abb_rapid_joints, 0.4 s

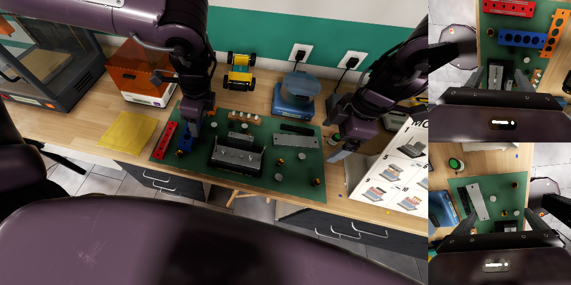R joints 127 50 -121 115 -79 20 60, 440 -232 956, 0 0 -100, -100 0 0, 110. L joints 127 36 -117 120 -72 23 81, 409 134 957, 0 0 -100, 100 0 0, 70. Torso joints 664. Base. Camera 121 16 1359, 50 13 -86, 24 -97 0
T_ROB_R: MoveAbsJ [126.9,49.9,-120.8,114.6,-79.1,19.9,60.1], vmax, fine, tool0;
T_ROB_R: g_MoveTo 110.0;
T_ROB_L: MoveAbsJ [127.3,35.9,-117.4,120.1,-71.8,23.2,81.0], vmax, fine, tool0;
T_ROB_L: g_MoveTo 70.0;
Set_torso [663.8];
Set_base [0.0,0.0,0.0];

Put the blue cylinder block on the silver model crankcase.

T_ROB_R: MoveAbsJ [126.7,49.9,-120.9,114.6,-78.9,19.8,60.1], vmax, fine, tool0;
T_ROB_L: MoveAbsJ [127.4,36.5,-123.4,116.9,-68.0,21.6,51.2], vmax, fine, tool0;
Set_torso [664.7];
Set_base [0.0,0.2,0.0];
